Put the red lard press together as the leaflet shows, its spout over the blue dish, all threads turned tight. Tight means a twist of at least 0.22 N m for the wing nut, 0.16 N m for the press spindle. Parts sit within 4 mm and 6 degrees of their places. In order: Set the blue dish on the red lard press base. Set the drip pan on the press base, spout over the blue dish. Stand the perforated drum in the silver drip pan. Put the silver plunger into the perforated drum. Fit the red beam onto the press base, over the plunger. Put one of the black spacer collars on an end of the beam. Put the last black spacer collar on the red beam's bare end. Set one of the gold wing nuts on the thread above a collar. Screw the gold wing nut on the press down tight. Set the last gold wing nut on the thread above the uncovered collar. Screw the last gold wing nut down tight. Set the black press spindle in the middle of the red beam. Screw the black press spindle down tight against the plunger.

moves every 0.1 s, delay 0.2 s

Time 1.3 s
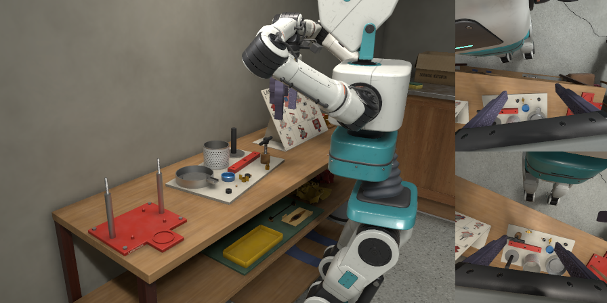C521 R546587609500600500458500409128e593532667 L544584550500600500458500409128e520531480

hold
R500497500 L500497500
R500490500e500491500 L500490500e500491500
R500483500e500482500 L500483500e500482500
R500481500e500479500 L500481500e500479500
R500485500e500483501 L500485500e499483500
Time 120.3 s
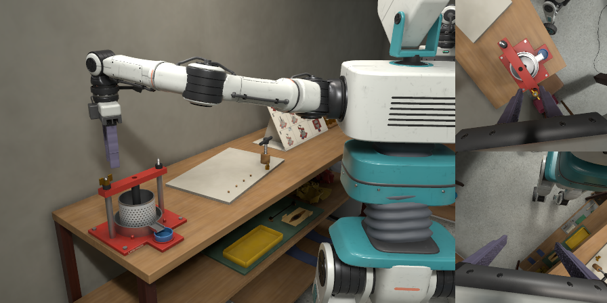C521 R666579566500600500400500505128e731531534 L425605500500600500542500409044e487543458

L538503538500506499500
L538504539500506499500
L538504539501507499500
L538503539501508499500
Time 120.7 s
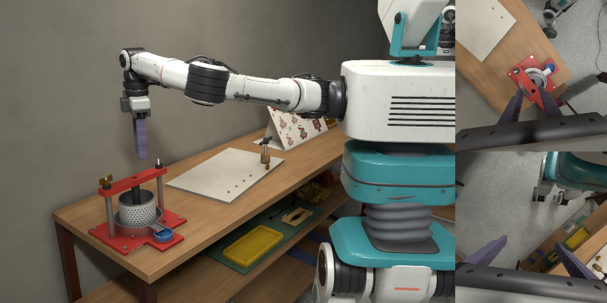C521 R666579566500600500400500505128e731531534 L441606517499600499534500406047e488542458

L538503539501508499500e492505512
L538504539500507499500e490506516
L537505538500508499500e489505521
L537507538500508500503e488506525
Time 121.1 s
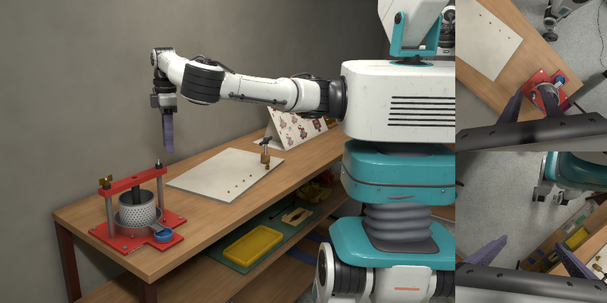C521 R666579566500600500400500505128e731531534 L458607534500600500523500403047e484543464

L537508538501508500500
L537508538501508499504
L537508538500509499500
L537508538500509500500
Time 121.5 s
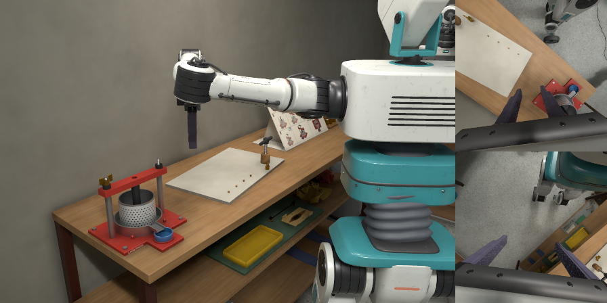C521 R666579566500600500400500505128e731531534 L475611551500600500511500401051e479546476

L537508538501508500500
L537508538501508499500
L537508538500508499500
L537509538500508500503
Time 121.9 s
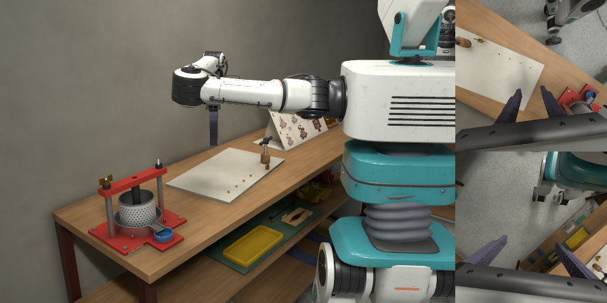C521 R666579566500600500400500505128e731531534 L491614568500600500497500400051e475554495

L538509538501508500500
L537508538501508500500
L537507538500507500500
L537508538500507500500e519517547
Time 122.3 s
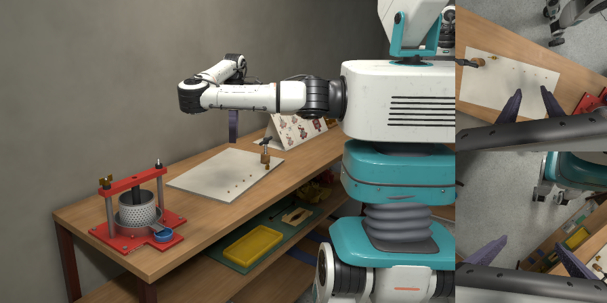C521 R666579566500600500400500505128e731531534 L508618585500600500485500401054e478565518

L537508538501507500500e523511546
L537508539501506500500
L537509538501505500500
L536511536501505500500
